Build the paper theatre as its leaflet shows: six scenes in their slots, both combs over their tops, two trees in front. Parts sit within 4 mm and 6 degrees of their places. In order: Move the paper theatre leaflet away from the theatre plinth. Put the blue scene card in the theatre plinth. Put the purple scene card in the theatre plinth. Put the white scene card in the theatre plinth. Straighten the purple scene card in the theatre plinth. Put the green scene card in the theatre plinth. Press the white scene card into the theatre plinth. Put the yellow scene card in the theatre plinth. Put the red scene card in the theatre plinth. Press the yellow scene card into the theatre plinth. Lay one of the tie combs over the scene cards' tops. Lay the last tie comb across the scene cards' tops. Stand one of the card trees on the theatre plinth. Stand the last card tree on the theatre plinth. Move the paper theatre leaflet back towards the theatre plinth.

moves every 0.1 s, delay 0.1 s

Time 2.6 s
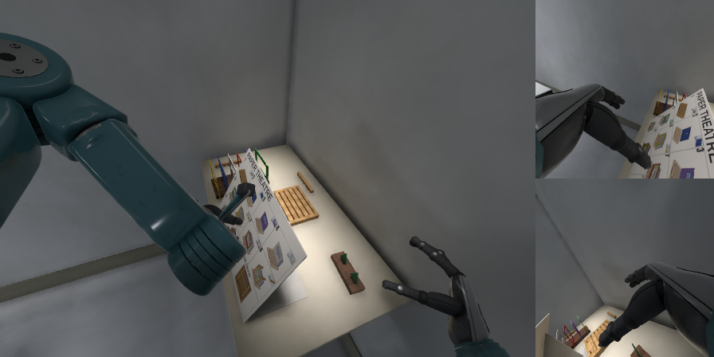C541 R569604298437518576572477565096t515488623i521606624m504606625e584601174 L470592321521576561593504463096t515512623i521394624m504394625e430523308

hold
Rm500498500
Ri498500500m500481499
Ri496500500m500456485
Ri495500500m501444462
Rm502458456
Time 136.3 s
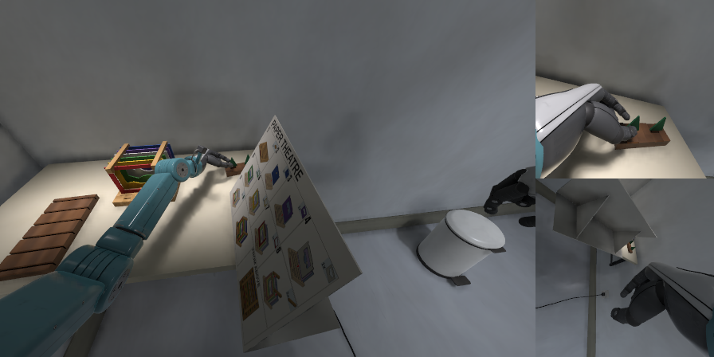C541 R597568300519595526419501559014t515526624i515567626m506543574e634545214 L464614397578553534543496410005t515467624i516437625m506457574e423595287

Lt500496500i500503500
Lt500496500i500503500
Lt500496500i500503500
Lt500496500i500504500
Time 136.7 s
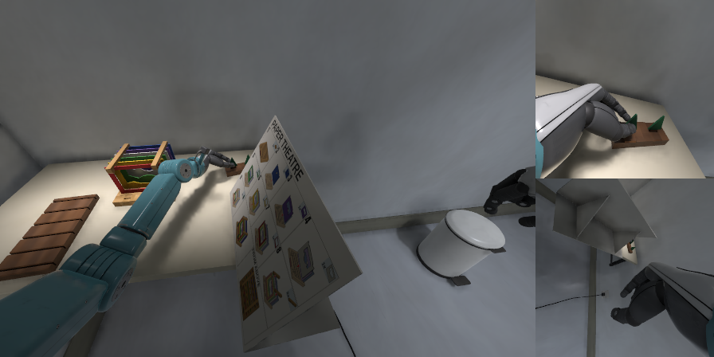C541 R597567300519595526419500559014t515526624i515567626m506543574e634545214 L465615397577553534543496410000t516463624i516440625m506457574e424595287

Lt499496500i500504500
Lt499496500i500504500
L500498500t500498500i501504500
L500491500t500497499i500502499
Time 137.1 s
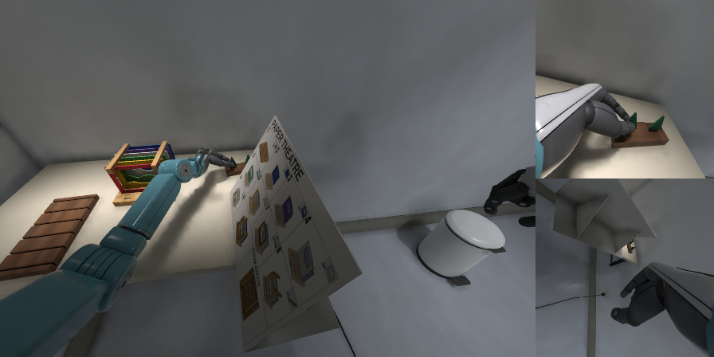C541 R597567300519595526419500559014t515526624i515567626m506543574e634545214 L465615397577553534543496410000t515459625i516444626m506457574e424595287

L499483497t501493497i501505498m500500498
L494482484501500499500t501492497m501500497
L489486470501501498500i501506498
L485493458m500500497
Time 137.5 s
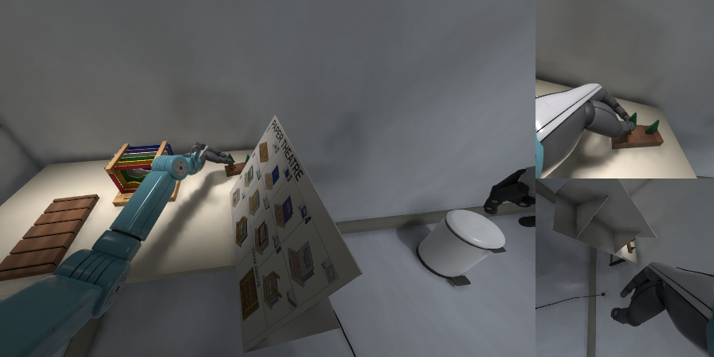C541 R597568300519595526419500559014t515526624i515567626m506543574e634545214 L463609393578552535543496410000t515458624i516444625m506457572e422596285

L483498451500502497500m500500497
L482501449500503496500m500500497
L481501449501503496500
L479501450501503496500m500500497
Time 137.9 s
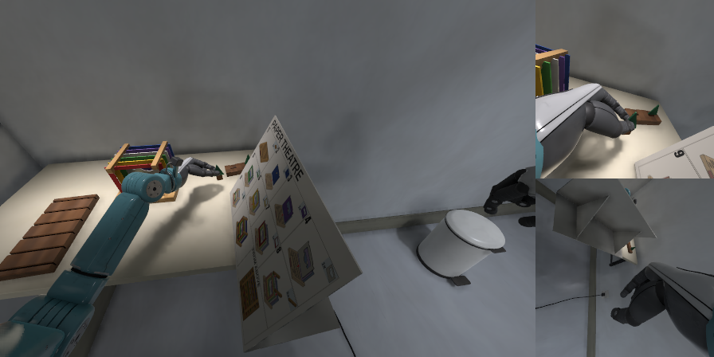C541 R597567300519595526419500559014t515526624i515567626m506543574e634545214 L455607370581548533540495409000t515458624i516444625m507457568e407606264

L475501452501504496500
L465502461501505495500
L456504473501505494500m500499498
L449504488501505493500
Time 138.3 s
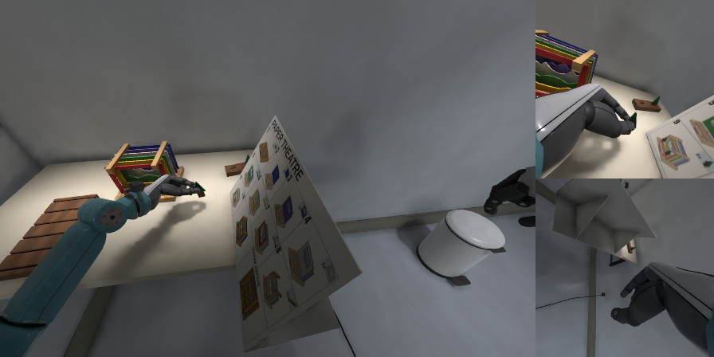C541 R597567300519595526419500559014t515526624i515567626m506543574e634545214 L441608353586542529535494406000t515458624i516444625m507456566e392602247

L446504500501505493500
L444503507501505493500
L446503509501505494500
L455502512502504495500
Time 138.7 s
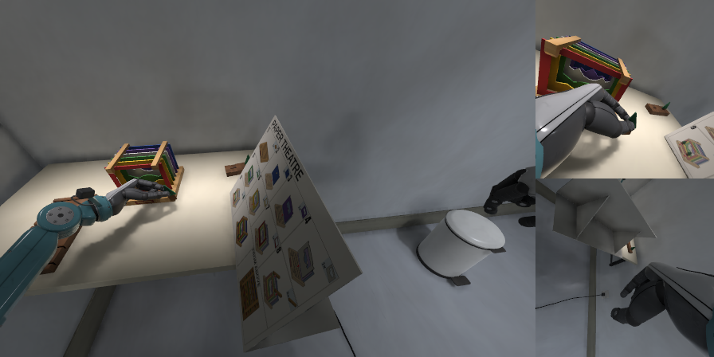C541 R597567300519595526419500559014t515526624i515567626m506543574e634545214 L421609354591534524528493404000t515458624i516444625m507455565e387597246

L466503515501503495500
L483502517
L497502516
L501501510500500501500
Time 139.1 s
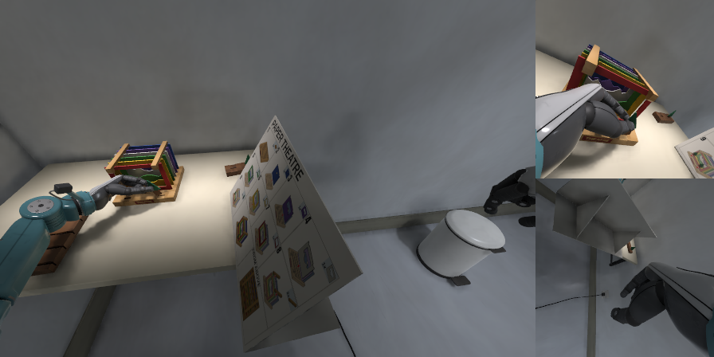C541 R597567300519595526419501559014t515526624i515567626m506543574e635545214 L409610360593529521524492403000t515458624i516444625m507455565e389596256

hold
hold
hold
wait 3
L502501498503499500500
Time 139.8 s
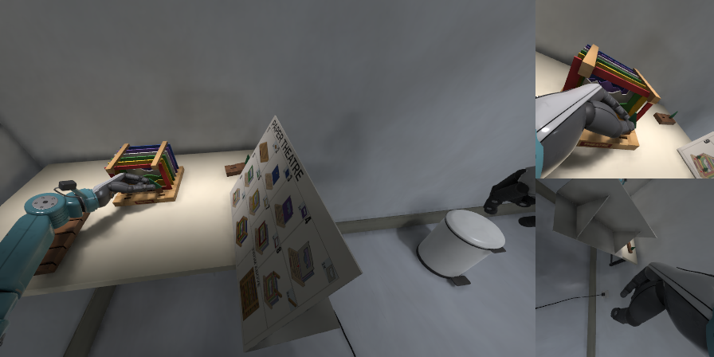C541 R597567300519595526419500559014t515526624i515567626m506543574e634545214 L410610362593529521524493403000t515458624i516444625m507455565e390595259

L503502496505498501500
L502503497
L501504499
L500504501
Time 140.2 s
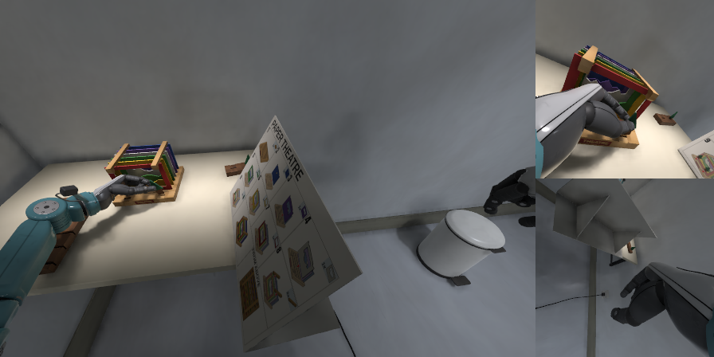C541 R597567300519595526419500559014t515526624i515567626m506543574e634545214 L410611361593529524526497403000t515458624i516444625m507455565e391598257

L499504501
L498503500
L497502499500500501500
L500500499500499508500
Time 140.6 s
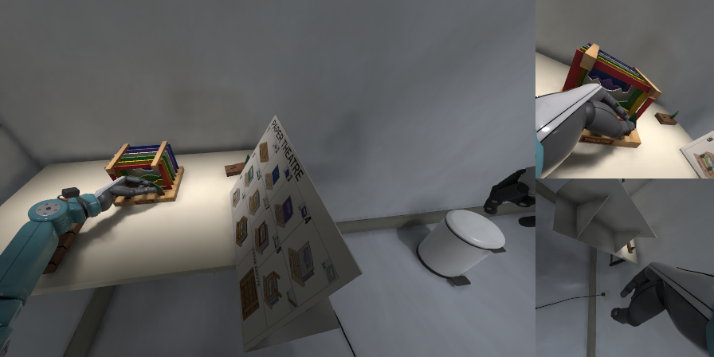C541 R597567300519595526419500559014t515526624i515567626m506543574e634545214 L410612361593529524526497403000t515458624i516444625m507455565e391598257

L504499500500498515500
L506499500501497516500
L507502499502497514500
L505505498504496510500
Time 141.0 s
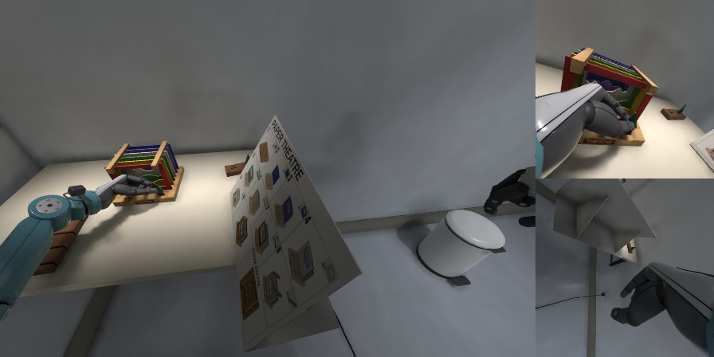C541 R597567300519595526419500559014t515526624i515567626m506543574e634545214 L411613361586544526528502404000t515458624i516444625m507455565e388596254

L504506498506496506500
hold
L501502499
L500501500500500500500
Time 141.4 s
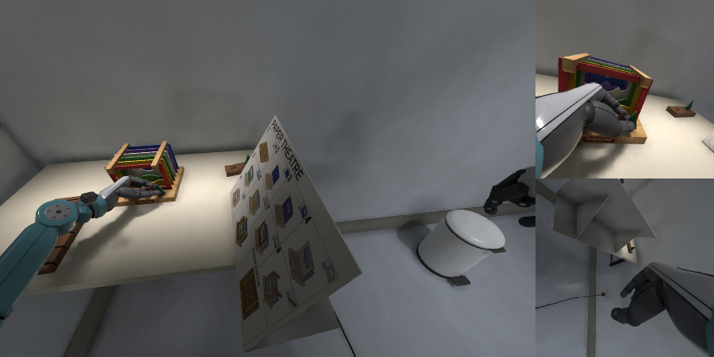C541 R597568300519595526419500559014t515526624i515567626m506543574e634545214 L412615361579551533532511406000t515458624i516444625m507455565e388597250

hold
Lt501496499i501505499
Lt500499500i500502500
L500500499t500501500i500499500
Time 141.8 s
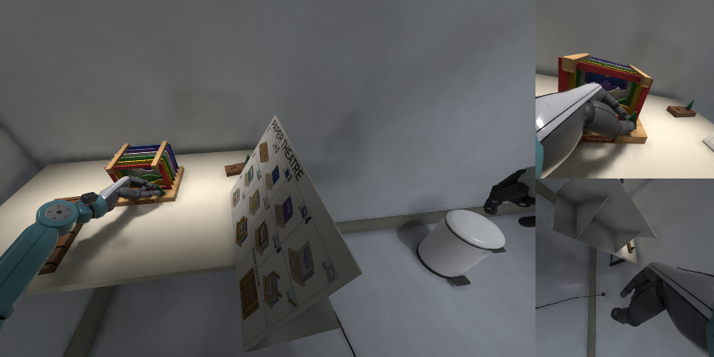C541 R597568300519595526419500559014t515526624i515567626m506543574e634545214 L412615361579551533532511406000t515458624i516444625m507455565e388597250

Lt500501500
Li500499499
Lt500501500
hold
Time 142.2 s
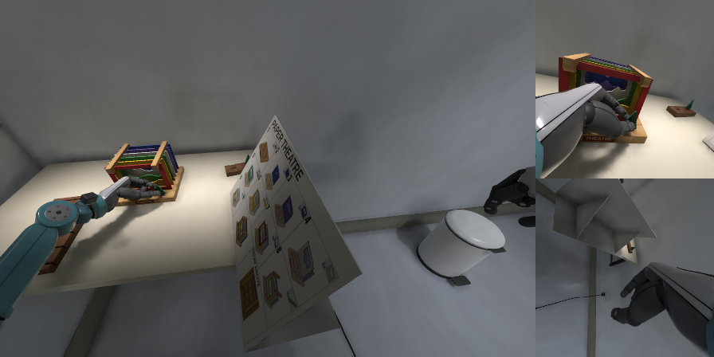C541 R597568300519595526419500559014t515526624i515567626m506543574e634545214 L412615361579551533532511406000t515459624i516442625m507455565e388597250

hold
L500500499
L498500498i500501500
L495500498
L488500498i500502500
L483499495
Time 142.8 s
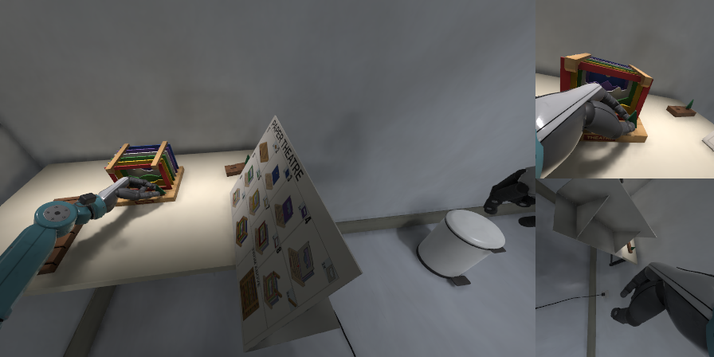C541 R597568300519595526419500559014t515526624i515567626m506543574e634545214 L411615360579551533532511406000t515460624i516440626m507455565e388597250

L484498486i500503499
L488497479t500503500i500501500m500500502
L494497484i500501500m500503504
L498499494t500503500m500501507
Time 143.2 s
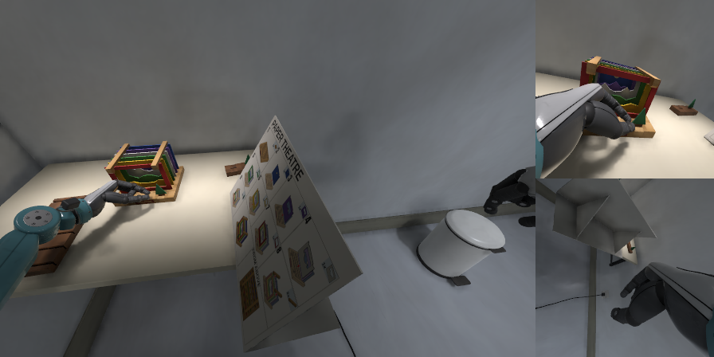C541 R597567300519595526419500559014t515526624i515567626m506543574e634545214 L405614355579551533532511406000t515460624i516443625m507455565e386597245

hold
L500500500m500499504
L502499499t500504500i500497500
L513499495499499500500t500509500i499491500m500500502
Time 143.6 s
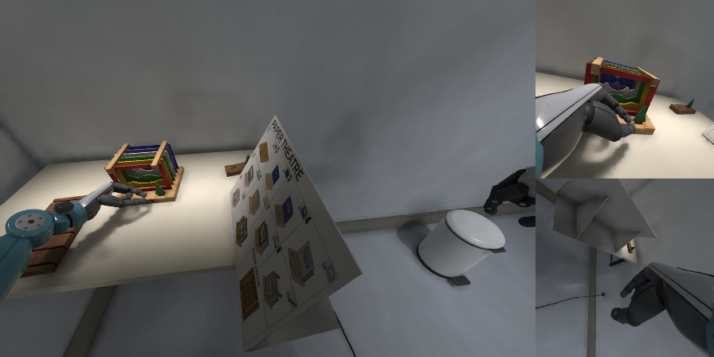C541 R597568300519595526419501559014t515526624i515567626m506543574e634545214 L405614353579551533532511406000t515463624i516443625m507457572e385596243

L526498491498498501500m500500502
L538497487498498501500t500506500
L546496485498499501500
L550496486497499501500
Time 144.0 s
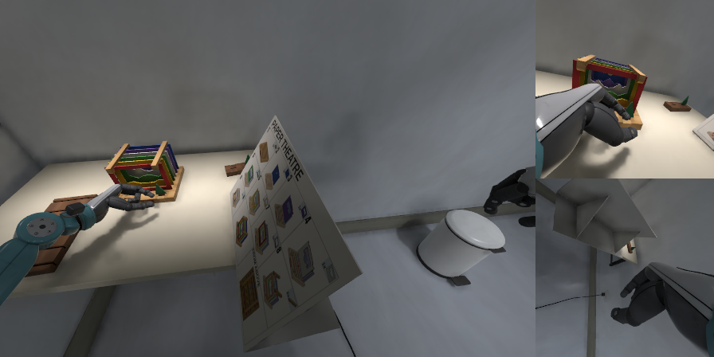C541 R597567300519595526419500559014t515526624i515567626m506543574e634545214 L414613350578552534534509407010t515471624i515435625m507457574e384596239

L551495491496498501500
L550495501496498501500
L548495512497498501500
L544496524497498501500
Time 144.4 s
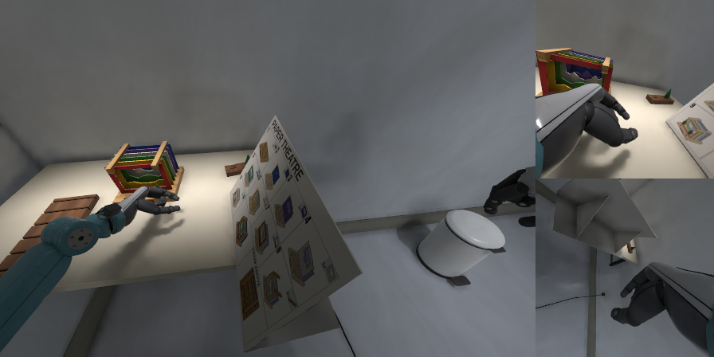C541 R597567300519595526419501559014t515526624i515567626m506543574e634545214 L436611346576555533536505407011t515472624i515435625m507457574e389601239

L539496532497498501500
L532496539498498501500
L526497544498498501500
L524497546
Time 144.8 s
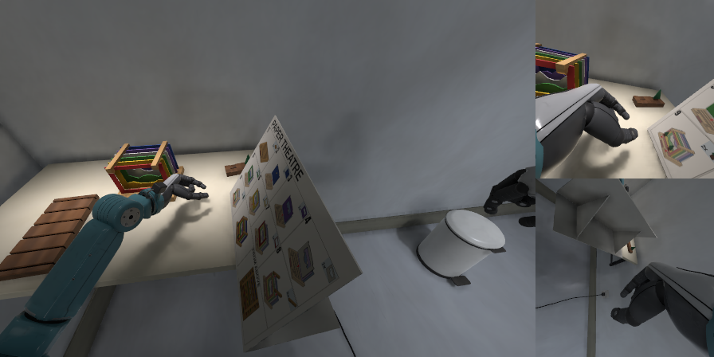C541 R597567300520595526419501559014t515526624i515567626m506543574e634545214 L452610359575558533539502408011t515472624i515435625m507457574e403607255

L523497546499499501500
L522498546498499501500
L522498547498498501500
L522498547498498501500
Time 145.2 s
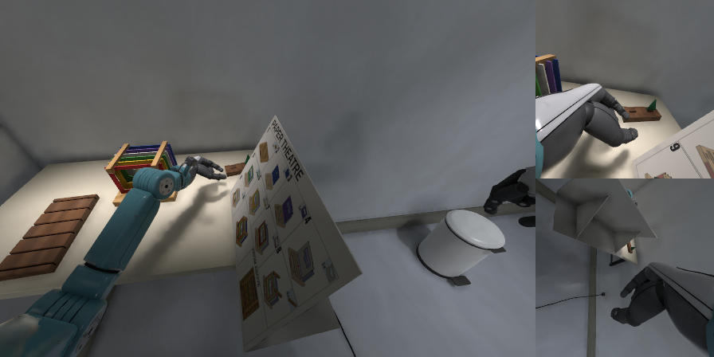C541 R597567300520595526419501559014t515526624i515567626m506543574e634545214 L462609379574559532540500408011t515472624i515435625m507457574e416604274

L521499545
L516504535499499501500
L511510524
L504509512
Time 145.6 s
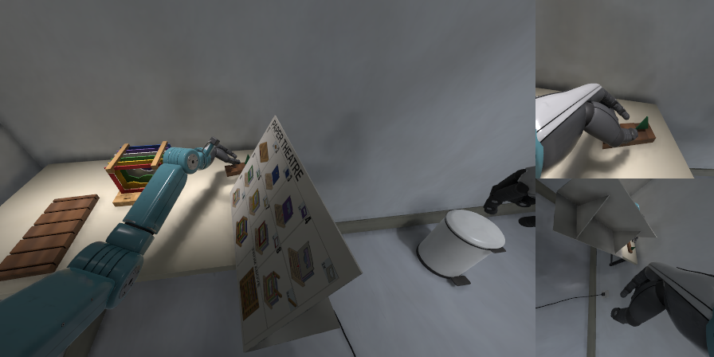C541 R597568300519595526419501559014t515526624i515567626m506543574e634545214 L472609398572561532541498409011t515472624i515435625m507457574e430592291

L500504504500499500500
hold
hold
hold
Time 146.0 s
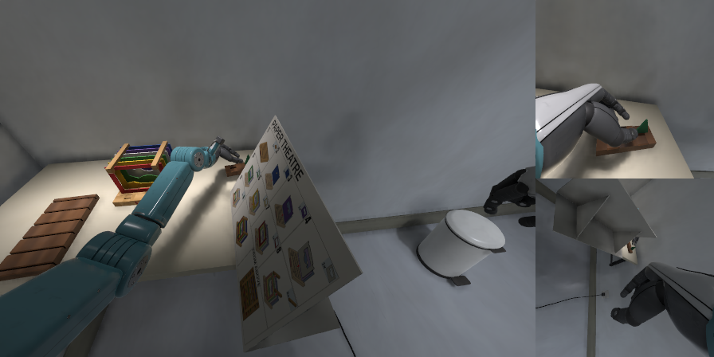C541 R597567300519595526419500559014t515526624i515567626m506543574e634545214 L473610400572561532542498409011t515472624i515435625m507457574e431592292

L509506503500499500500t500497500i500503500
L517511506t500495500i500505500
L518510506
L512506505t500496500i501505500
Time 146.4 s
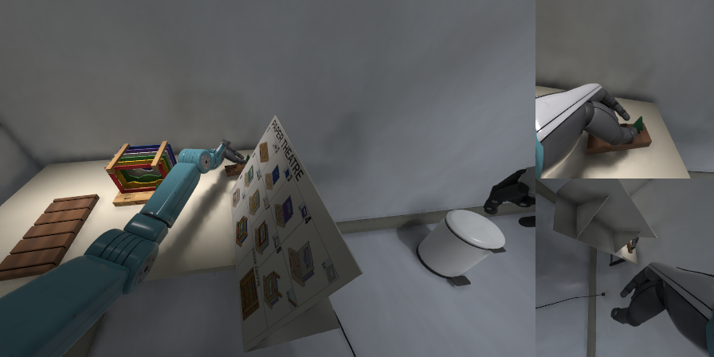C541 R597568300519595526419501559014t515526624i515567626m506543574e634545214 L477613401572561533543498410006t515469624i515438625m507457574e434591293

L506504502t500496500i501505500
Li501505500
L500500500t500496500i500505500
Lt500496500i500505500
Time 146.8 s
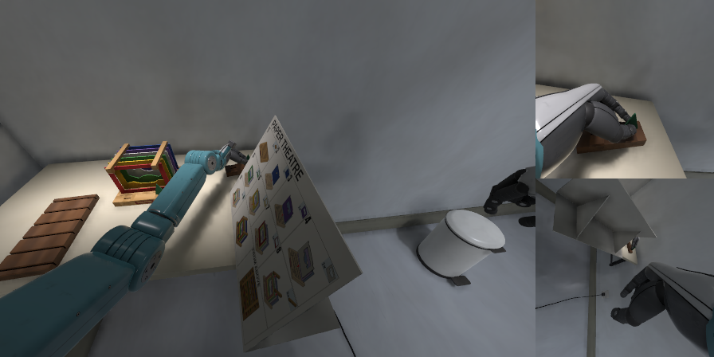C541 R597567300519595526419500559014t515526624i515567626m506543574e634545214 L480615402572561533543498410000t515464624i516444626m507457574e437590294

Lt500496500i501505500
Lt500496500
Lt500498499i501503499
L500498500t501495498i501507497m500500498
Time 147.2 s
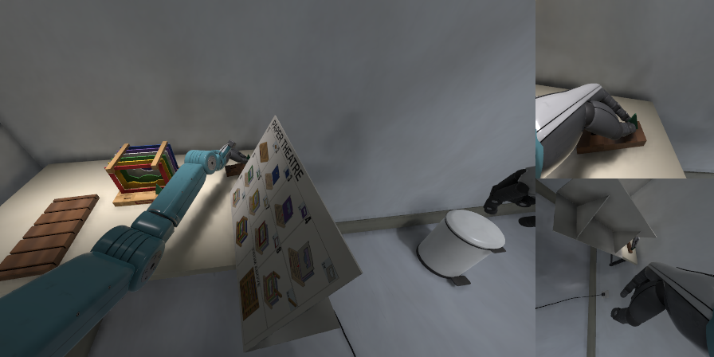C541 R597567300519595526419500559014t515526624i515567626m506543574e634545214 L480615402572561533543498410000t515462625i517447626m507457574e437590294

L499490500t501494497m500500497
L497482499t501493498i501507498m500500497
L486481490t500493498m500500497
L475485479500501499500m500500497
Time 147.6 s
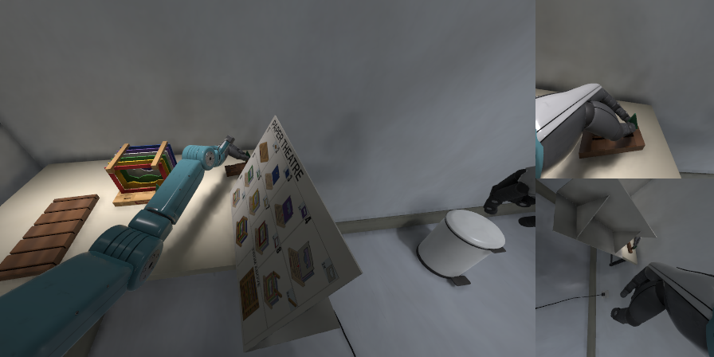C541 R597568300519595526419500559014t515526624i515567626m506543574e634545214 L478609402572561533543498410000t516461624i517448626m507457571e436590294

L465491469m500500497
L462494463500501498500
L464497458500502497500t501493498m500500497
L469499455500503497500e460516462
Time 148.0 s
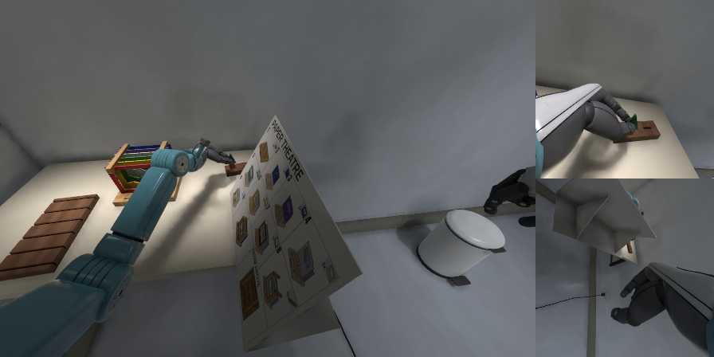C541 R597567300519595526419500559014t515526624i515567626m506543574e634545214 L464605388573560533542498409000t515461624i517448626m507456568e423598284

L475500451500503497500
L479501448500502497500m500499498
L481501447500502497500
L480501448500503497500
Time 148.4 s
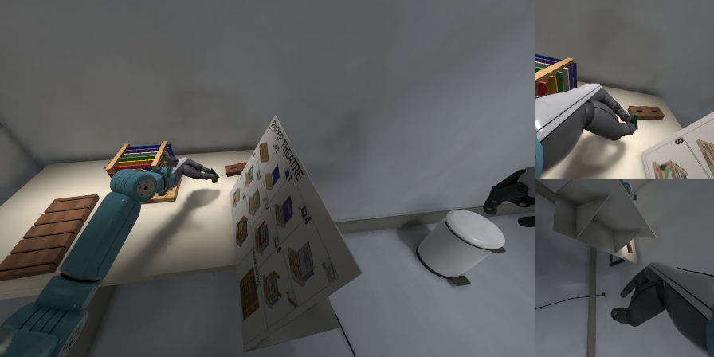C541 R597568300519595526419500559014t515526624i515567626m506543574e634545214 L452605365576556531540497408000t515461624i517448626m507456565e405606262

L474502453501504496500
L465502460501504496500
L456502471500503495500
L449502482500503495500
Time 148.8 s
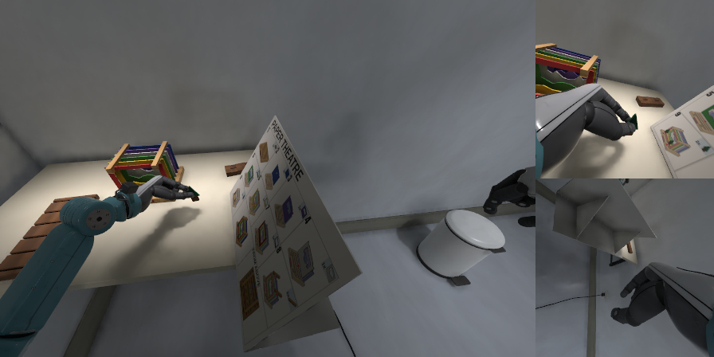C541 R597568300519595526419500559014t515526624i515567626m506543574e634545214 L441606349580553529536496407000t515461624i517448626m507455564e396605247

L445503493501503495500
L443502499501503496500
L443502502501503496500
L444502503501503496500
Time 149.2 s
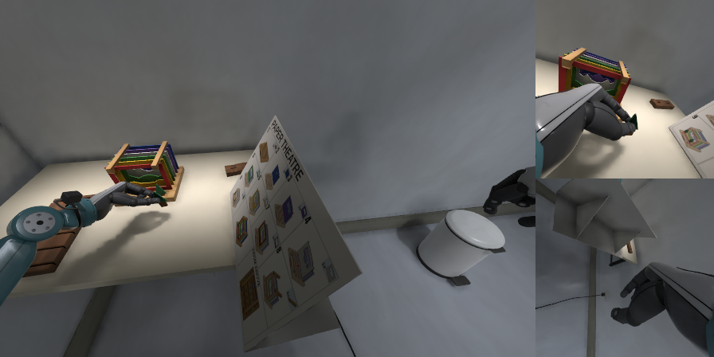C541 R597568300519595526419500559014t515526624i515567626m506543574e634545214 L418606346584547526532495405000t515461624i517448626m507455564e385597239

L445504507501503496500
L447505512501502496500
L451506517501502497500
L457507519500502497500
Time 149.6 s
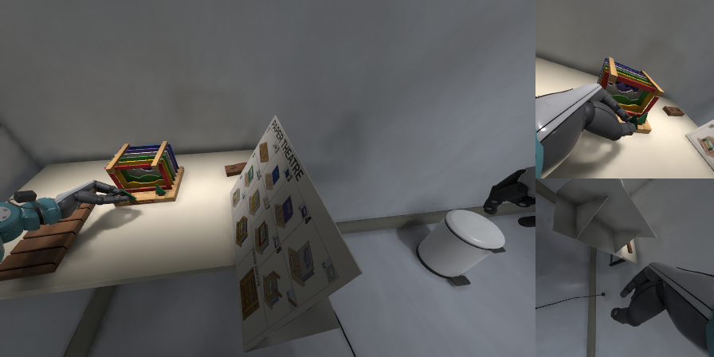C541 R597568300519595526419500559014t515526624i515567626m506543574e634545214 L395608349588541523527495404000t515461624i517448626m507455564e384594245

L471506520
L485505519t502493498
L494503512
hold
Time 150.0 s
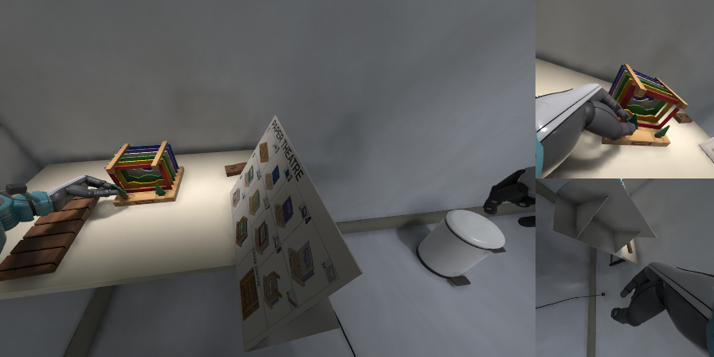C541 R597568300519595526419501559014t515526624i515567626m506543574e634545214 L385610357590539521525494403000t516461624i517448626m507455564e385587263

hold
hold
hold
hold
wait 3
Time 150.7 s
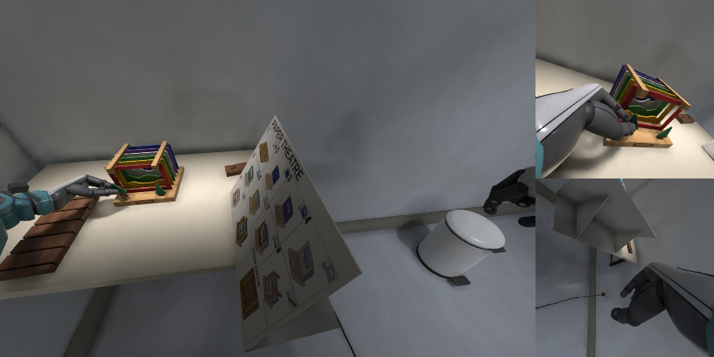C541 R597568300519595526419500559014t515526624i515567626m506543574e634545214 L384610357589539522526494404000t516461624i517448626m507455564e385587263

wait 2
L500500502500501500500
L500501504
L500502503499501500500
L500504502
L500504501
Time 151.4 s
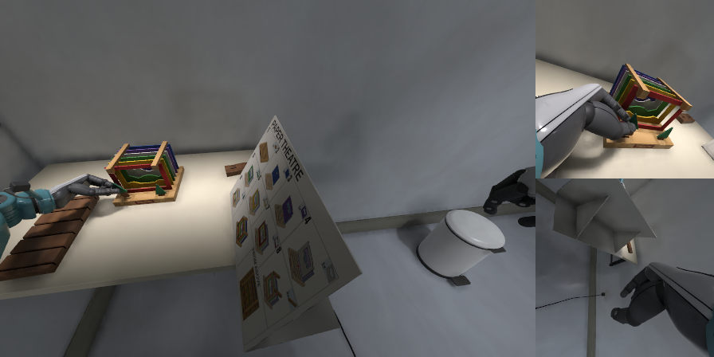C541 R597568300519595526419501559014t515526624i515567626m506543574e634545214 L384610358590539520525494403000t516461624i517448626m507455564e385586265

L500505500
L498503499
L496501500500500501500
L499499500500499508500
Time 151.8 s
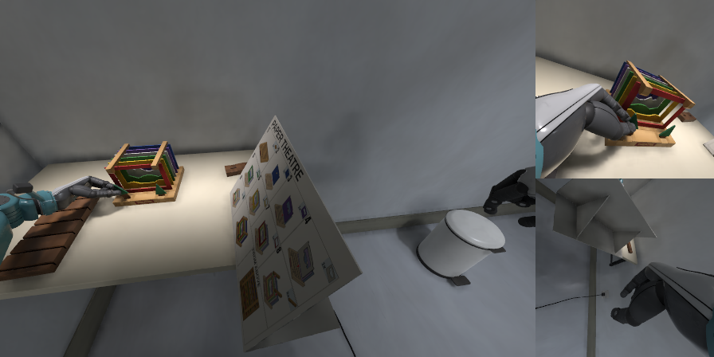C541 R597568300519595526419500559014t515526624i515567626m506543574e634545214 L384612358590539520525493403000t516461624i517448626m507455564e386586266

L504499500500498515500
L507500499501497516500
L508502499503497514500
L506505498504496510500
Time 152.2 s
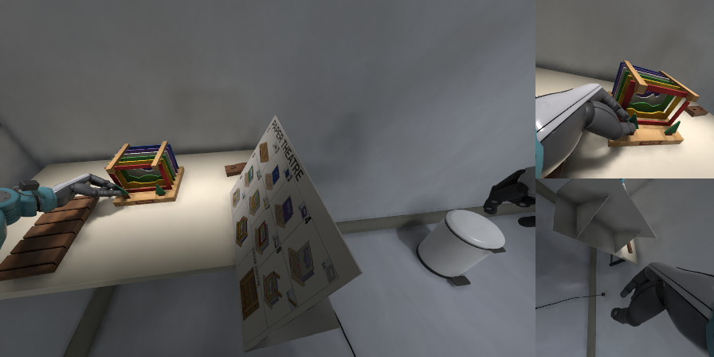C541 R597568300519595526419500559014t515526624i515567626m506543574e634545214 L385613359581554522528498404000t516461624i517448626m507455564e383588260

L503506498505496506500
L501504498504497502500
hold
hold
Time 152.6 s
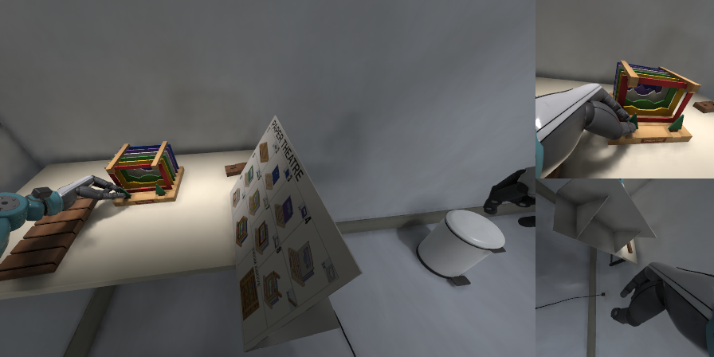C541 R597568300519595526419500559014t515526624i515567626m506543574e634545214 L386614358574560530533507406000t516461624i517448626m507455564e383591254

hold
Lt501497499i500504499
Lt500501500i500501500
Li500499500
Lt500502500i500499500
Lt500502500i500497500
